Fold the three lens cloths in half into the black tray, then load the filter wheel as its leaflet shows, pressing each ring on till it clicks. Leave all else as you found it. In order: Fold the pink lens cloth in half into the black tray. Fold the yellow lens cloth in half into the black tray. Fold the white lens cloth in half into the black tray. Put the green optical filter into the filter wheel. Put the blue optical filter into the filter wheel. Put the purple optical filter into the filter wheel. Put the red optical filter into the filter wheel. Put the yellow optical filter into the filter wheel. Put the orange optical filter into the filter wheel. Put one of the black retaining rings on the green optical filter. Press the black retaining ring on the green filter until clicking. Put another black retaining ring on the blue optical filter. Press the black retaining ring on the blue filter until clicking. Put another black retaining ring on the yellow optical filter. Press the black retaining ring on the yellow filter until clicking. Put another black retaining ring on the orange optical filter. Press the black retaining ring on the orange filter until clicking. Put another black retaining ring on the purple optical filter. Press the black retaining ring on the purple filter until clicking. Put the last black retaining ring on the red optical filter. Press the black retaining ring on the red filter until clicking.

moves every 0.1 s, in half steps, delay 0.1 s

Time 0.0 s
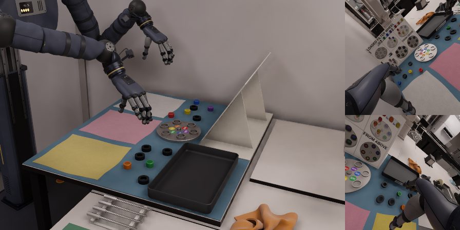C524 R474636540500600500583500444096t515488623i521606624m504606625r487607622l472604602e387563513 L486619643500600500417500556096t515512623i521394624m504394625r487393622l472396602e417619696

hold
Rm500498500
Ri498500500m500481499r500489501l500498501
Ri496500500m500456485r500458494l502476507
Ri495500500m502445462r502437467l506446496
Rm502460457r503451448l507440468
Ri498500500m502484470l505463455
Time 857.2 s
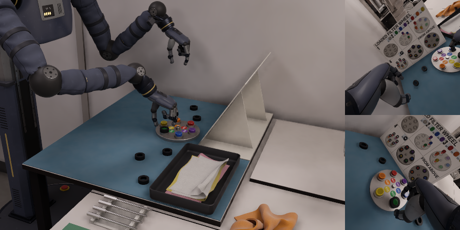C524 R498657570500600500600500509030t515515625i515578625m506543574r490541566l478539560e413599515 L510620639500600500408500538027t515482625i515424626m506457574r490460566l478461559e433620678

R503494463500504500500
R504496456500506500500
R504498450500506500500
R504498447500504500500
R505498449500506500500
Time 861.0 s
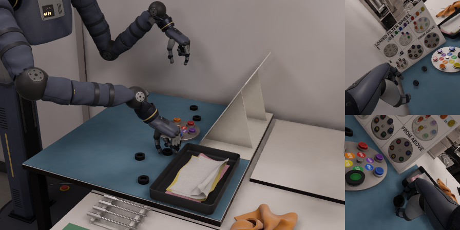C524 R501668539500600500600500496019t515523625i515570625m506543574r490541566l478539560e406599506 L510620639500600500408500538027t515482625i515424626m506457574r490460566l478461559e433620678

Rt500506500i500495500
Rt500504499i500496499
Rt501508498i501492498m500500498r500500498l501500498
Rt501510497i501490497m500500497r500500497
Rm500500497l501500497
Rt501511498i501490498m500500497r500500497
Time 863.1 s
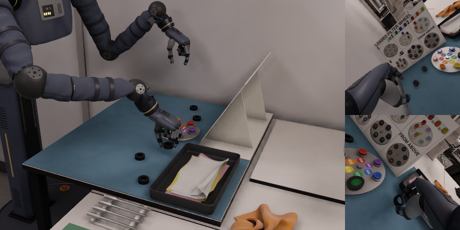C524 R502661540500600500600500496017t515526625i516569626m506545563r490542556l478541551e407596504 L510620639500600500408500538027t515482625i515424626m506457574r490460566l478461559e433620678

R516470543500496500500
R519478551500494500500
R520488553500492500500
R520496553500492500500
R519498551500492500500
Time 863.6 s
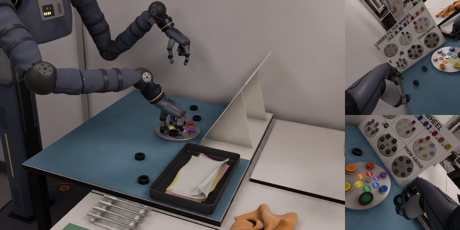C524 R507656554500600500600500502017t515526625i516569626m506545563r490542556l478541551e414595511 L511620639500600500408500538027t515482625i515424626m506457574r490460566l478461559e433620678

R517502547
R514506542
R512512532500498500500e517498523
R509514524
R507514514
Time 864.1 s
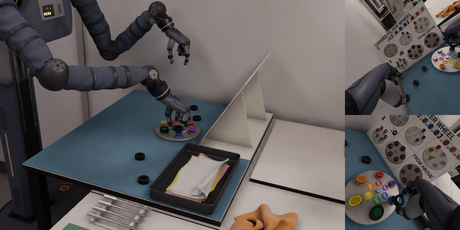C524 R511658563500600500600500505017t515526625i516569626m506545563r490542556l478541551e419596518 L511620639500600500408500538027t515482625i515424626m506457574r490460566l478461559e433620678

R502514507
R500508503
hold
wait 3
R499502502
R497506500
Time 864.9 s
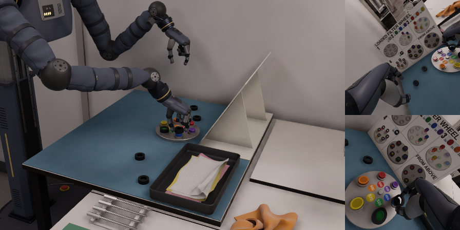C524 R511660564500600500600500505017t515526625i516569626m506545563r490542556l478541551e419596520 L511620639500600500408500538027t515482625i515424626m506457574r490460566l478461559e433620678

R497508500
R498508499
R500506500
R500506500
R500506500
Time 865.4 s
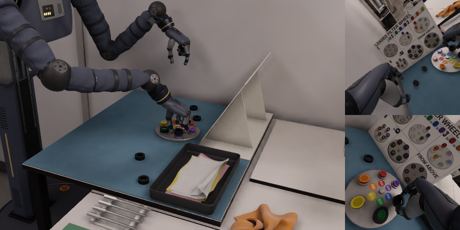C524 R511662564500600500600500505017t515526625i516569626m506545563r490542556l478541551e419597521 L511620639500600500408500538027t515482625i515424626m506457574r490460566l478461559e433620678

R500506500
R500504500
R499504502
R499504502
hold
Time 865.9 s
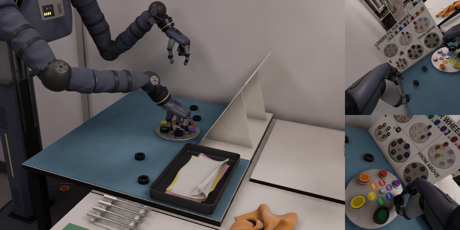C524 R511663564500600500600500505016t515526625i516569626m506545563r490542556l478541551e419597521 L510620639500600500408500538027t515482625i515424626m506457574r490460566l478461559e433620678

hold
Rt501505499i500494499
Rt500499500i500499500
Rt500498500i500501500
Rt500497500i500503500
Rt500496500i500504500
Rt500494500i500506500m500499503r500499502l500499502
Ri500503500m500499507r500499504l500499504
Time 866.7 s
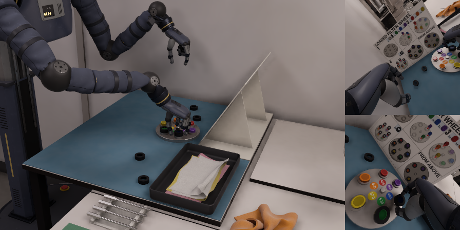C524 R510664564500600500600500505024t515521625i515574626m506545564r490542557l478541552e419598521 L511620639500600500408500538027t515482625i515424626m506457574r490460566l478461559e433620678

Rt500498500m500498507l500499503
Rm500499507r500499506l501499505
hold
Rm500500503r500499505l501499504
Rr500500502
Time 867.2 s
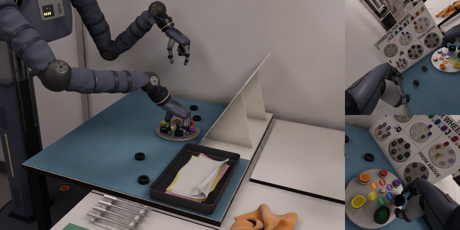C524 R510663564500600500600500505026t515518625i515576626m506543573r490540565l479539558e419598521 L511620639500600500408500538027t515482625i515424626m506457574r490460566l478461559e433620678

R500496500
R500494500r500500501
R500490497
R500486497
R498484499
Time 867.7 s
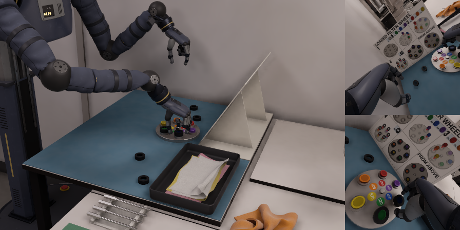C524 R511661564500600500600500505026t515518625i515576626m506543574r490540566l479539560e419597520 L511620639500600500408500538027t515482625i515424626m506457574r490460566l478461559e433620678

R500488500
R500492500
hold
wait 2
R502500501t500506500i500493500
R503500500
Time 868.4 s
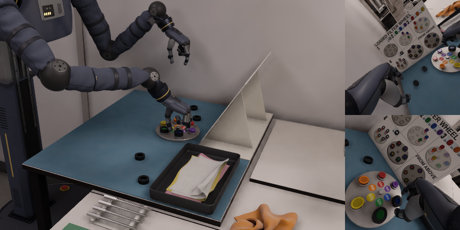C524 R510660564500600500600500505026t515519625i515575626m506543574r490540566l479539560e419596520 L511620639500600500408500538027t515482625i515424626m506457574r490460566l478461559e433620678

Rt500506500i500493500
Rt500505500i500493500
R500500500t500505500i500493500
Rt500505500i500493500
Rt500505500i501492500
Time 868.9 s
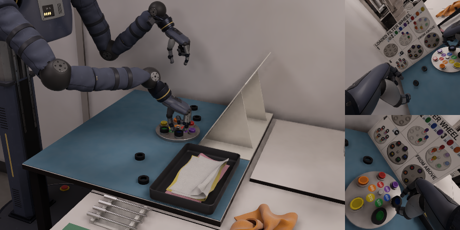C524 R511660564500600500600500505011t515528625i515564626m506543574r490540566l479539560e419596520 L510620639500600500408500538027t515482625i515424626m506457574r490460566l478461559e433620678

Rt500505500i501492500
Rt500506499i501492499
Rt500506500i501493499
Rt500505500
Rt500504500
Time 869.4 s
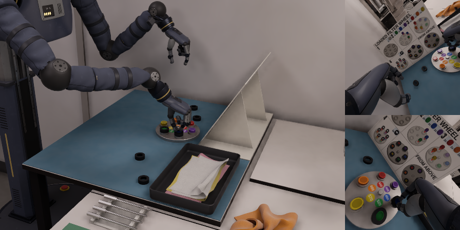C524 R511660564500600500600500505000t515536625i517552626m506543574r490540566l479539560e419596520 L511620639500600500408500538027t515482625i515424626m506457574r490460566l478461559e433620678

Rt500505500
Rt500503500
Rt501506498i501494498r500500499l500500499
R500504500t501510496i502489496m500500497r500500497l500500498
R500508500t500505498i500494498l501500497
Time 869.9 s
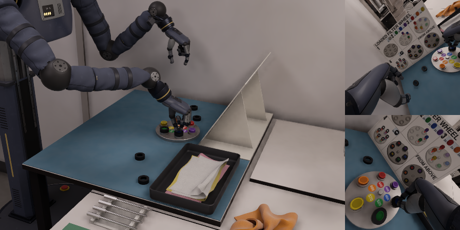C524 R511660564500600500600500505000t515540625i517551626m506543574r490540566l479539559e419596520 L511620639500600500408500538027t515482625i515424626m506457574r490460566l478461559e433620678

R500508500m500500497r500500497
R498510499m500500497r500500497l501501498
R498514499t501506498i501494498r500501498
R498516499t501509497i502490496m500500498r500501498l500501498
R498518499t502511496i502488495m500500497r500501497l500500498
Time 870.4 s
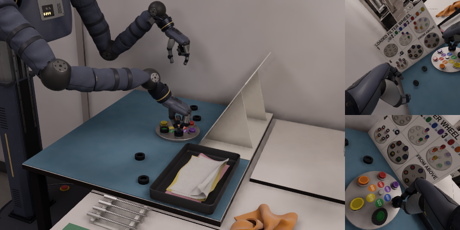C524 R511661564501600500600499505000t514541624i517551625m506543569r490541561l479540556e419597521 L510619639500600500408500538027t515482625i515424626m506457574r490460566l478461559e433620678

R498522499m500500497l500500498
R498526496m500500497r500501497l500501498
R498528496m500501498l500501498
Rm500501498r500501498l500501498
Rm500501498
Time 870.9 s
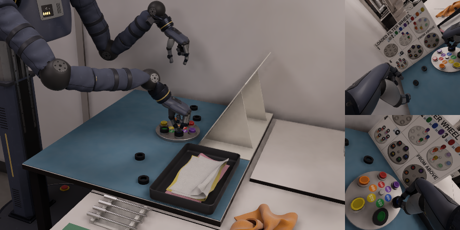C524 R511661565501600500600499505000t513541623i517550625m506544564r490542557l478541551e419597522 L510619639500600500408500538027t515482625i515424626m506457574r490460566l478461559e433620678

Rm500501498r500501499l500501499
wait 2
R500514494t503507497i502492497m500500501
R500502494t502494500i500506501m500499505r499500503l500500502
R501494496t501479501i498523502m500501507r500497505l501497505
R498490499t500474501i498524501m500499509r500498505l501497507
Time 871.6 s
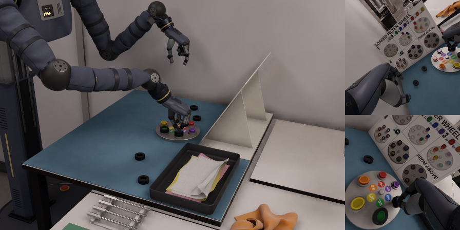C524 R511661564500600500600500505000t515540623i517552625m506544566r490542558l478542552e419597521 L511620639500600500408500538027t515482625i515424626m506457574r490460566l478461559e434620678

R500492497t500476501i498528500m500499507
R503498500t500490500r500500502l500500504
R504500501t500498500i499504499r500500502
Ri500499500r500500502
Rt500501500i500497500r500500502
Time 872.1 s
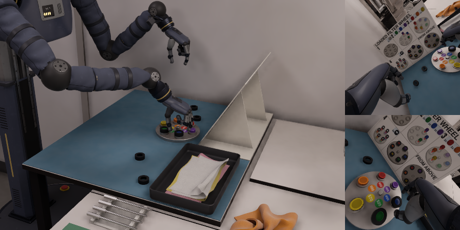C524 R511660564500600500600500505032t515515624i515579625m506544574r490541563l478539560e420597521 L511620639500600500408500538027t515482625i515424626m506457574r490460566l478461559e434620678

Rt500501500r500500502
Rt500501500
Ri500499500
hold
R500502500
R500504500
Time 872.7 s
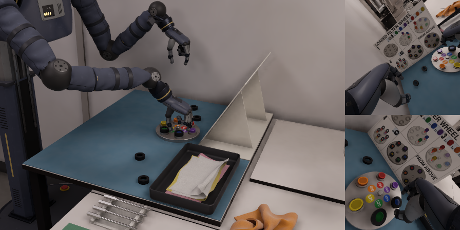C524 R511660564500600500600500505029t515516624i515577625m506544574r490541566l478539560e419597521 L511620639500600500408500538027t515482625i515424626m506457574r490460566l478461559e433620678

R500508500
R500514500
R500518500
R500516500
R500512500
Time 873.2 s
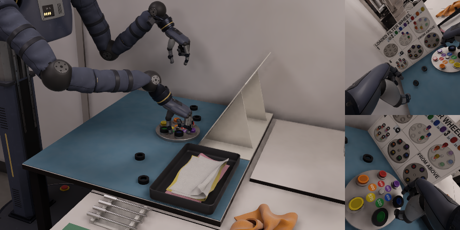C524 R512663564500600500600500505029t515516624i515577625m506544574r490541566l478539560e419598522 L511620639500600500408500538027t515482625i515424626m506457574r490460566l478461559e433620678

hold
hold
hold
Rt500504500i500495500
hold
Rt500504500i500496500
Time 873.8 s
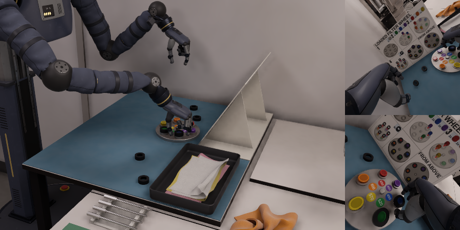C524 R512664564500600500600500505024t515519624i515572625m506544574r490541566l478539560e419598523 L511620639500600500408500538027t515482625i515424626m506457574r490460566l478461559e433620678

Rt500504500i500496500
Ri500496500
Rt500504500i500496500
Rt500499500i500495500
Rt500498500
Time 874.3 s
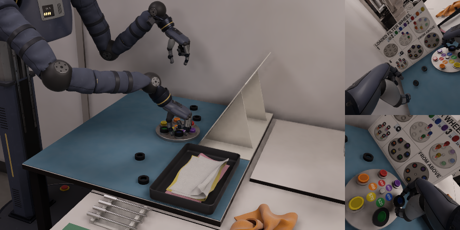C524 R512664564500600500600500505020t515520624i515567626m506544574r490541566l478539560e419598523 L511620639500600500408500538027t515482625i515424626m506457574r490460566l478461559e433620678

Ri500498500
Rt500506499i500496499l501500499
Rt501509499i501493498m500500497r500500497l501500497
hold
Rt501508499m500500497r500500497l500500497
Rm500500497r500500497l500500498
Rm500500497l500500498
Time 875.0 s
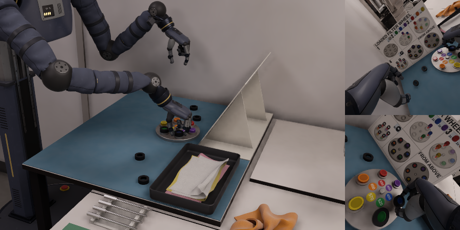C524 R512664564500600500600500505018t515522624i516566625m507544571r490540562l479539556e419598523 L511620639500600500408500538027t515482625i515424626m506457574r490460566l478461559e433620678

Rm500500497r500500497l501501498
hold
Rm500500497r500501498l500501498
hold
hold
Rm500501499r499501499l500501499
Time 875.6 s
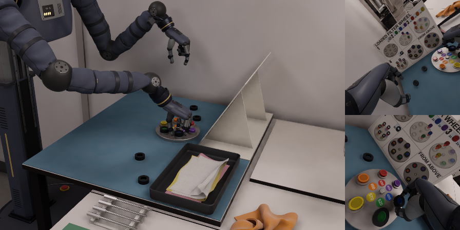C524 R512664564500600500600500505018t515522624i516566625m507544565r490542558l478541552e419598523 L511620639500600500408500538027t515482625i515424626m506457574r490460566l478461559e433620678

hold
hold
hold
R500498500
R500496500
R500494500
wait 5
R500500500
hold
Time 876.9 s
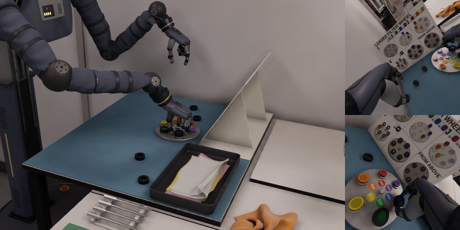C524 R512664564500600500600500505018t515522624i516566625m507545565r490542558l478542552e419598522 L511620639500600500408500538027t515482625i515424626m506457574r490460566l478461559e433620678

hold
hold
R500500500
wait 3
Rt500505499i500495499
Rt500501500i500499500
Rt500499500i500501500
Rt500498500i500502500
Rt500497500i500503500
Rt500496500i500505500
Rt500494500i500509500m500499505r500499504l501498503
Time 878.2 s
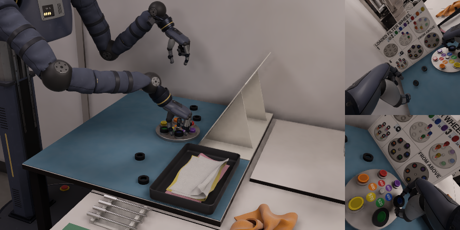C524 R512664564500600500600500505023t515519624i515569625m507545565r490542558l478542552e419598523 L511620639500600500408500538027t515482625i515424626m506457574r490460566l478461559e433620678

Rt500496500m500500506l500499503
Rt500498500i500505500m500500506l501497503
Rm500500505r500500502l501498503
Rr500500502l501499503
Rr500500502
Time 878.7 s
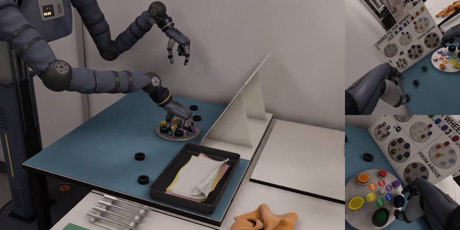C524 R512664564500600500600500505031t515515624i515578625m507544573r490541562l479538557e419598523 L511620639500600500408500538027t515482625i515424626m506457574r490460566l478461559e433620678

R500498500r500500502
R500490500r500500502l500500501
R499480502r500500502l500500501
R499478502
R498480499
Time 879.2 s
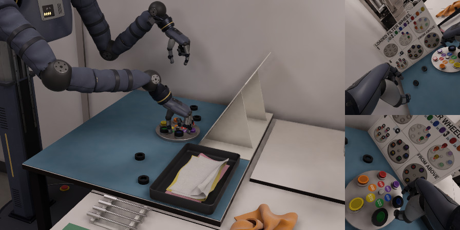C524 R511661564500600500600500505031t515515624i515578625m507544574r490541566l479539559e419597521 L511620639500600500408500538027t515482625i515424626m506457574r490460566l478461559e433620678

R501482498
R500484500
R497490497500502500500
R492494493500504500500
R488496489
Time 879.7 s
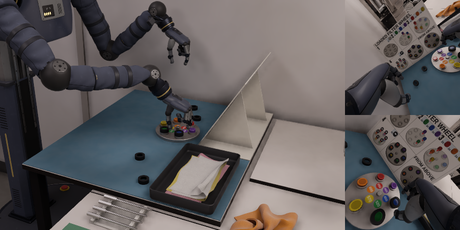C524 R511657563500600500600500503031t515515624i515578625m507544574r490541566l479539559e419597520 L511620639500600500408500538027t515482625i515424626m506457574r490460566l478461559e433620678

R483496483500504500500
R476496473500504500500
R468496467500504500500
R461498460500506500500
R456498456502506501500
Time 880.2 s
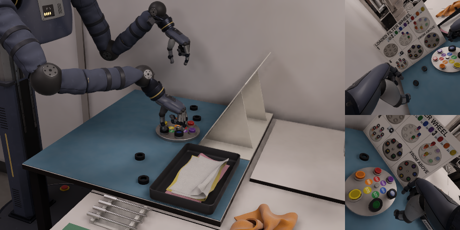C524 R504656556500600500600500499031t515515624i515578625m507544574r490541566l479539559e412598512 L511620639500600500408500538027t515482625i515424626m506457574r490460566l478461559e433620678

R455498455502504501500e460498454
R456500456500506500500e460496457
R459502459500506500500
R461502460499506502500
R461502460499504502500
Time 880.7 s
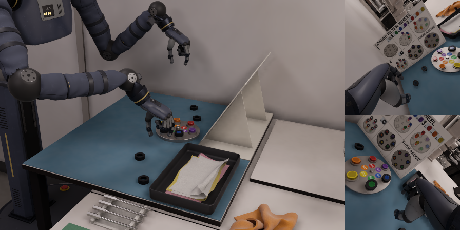C524 R492656544500600500600500494031t515515624i515578625m507544574r490541566l479539559e401598501 L511620639500600500408500538027t515482625i515424626m506457574r490460566l478461559e433620678

R462504461500504500500
R465506464500504500500
R468506467502506501500
R473506471
R476508476500504500500
